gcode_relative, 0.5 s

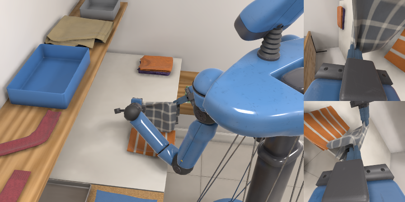R 467 24 933, 53 67 -52, 70 1 72, 3. L 583 173 911, 63 -61 -48, -35 34 -88, 4. Base. Camera -619 1016 2083, 63 -48 -62, -60 -80 2

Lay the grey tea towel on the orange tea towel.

T1 G91 G1 X-22.3 Y22.0 Z-14.0 A-1.2 B-1.5 C1.1 S0.1
T2 G91 G1 X-18.7 Y17.6 Z-13.7 A0.0 B0.0 C0.0 S0.6
